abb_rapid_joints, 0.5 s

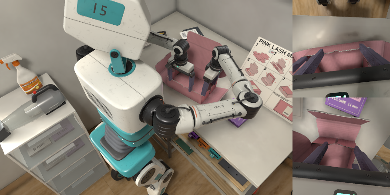R joints 81 33 -86 90 87 -85 -39, 488 -125 86, -3 10 -99, -100 -9 2, 90. L joints 78 15 -85 98 79 -94 87, 410 8 88, 1 0 -100, -9 100 0, 123. Torso joints 366. Base. Camera -260 -551 1081, 37 50 -78, 72 -69 -9
T_ROB_R: MoveAbsJ [81.2,32.6,-86.4,89.7,87.3,-85.1,-38.6], vmax, fine, tool0;
T_ROB_R: g_MoveTo 90.4;
T_ROB_L: MoveAbsJ [78.2,14.7,-84.7,97.5,78.6,-93.7,87.2], vmax, fine, tool0;
T_ROB_L: g_MoveTo 123.4;
Set_torso [366.3];
Set_base [0.0,0.0,0.0];

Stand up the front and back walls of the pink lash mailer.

T_ROB_R: MoveAbsJ [80.2,32.2,-86.8,88.9,87.2,-84.6,-39.0], vmax, fine, tool0;
T_ROB_R: g_MoveTo 90.5;
T_ROB_L: MoveAbsJ [77.8,14.0,-85.6,96.2,78.2,-93.8,86.7], vmax, fine, tool0;
T_ROB_L: g_MoveTo 124.3;
Set_torso [365.0];
Set_base [0.3,-0.1,0.0];
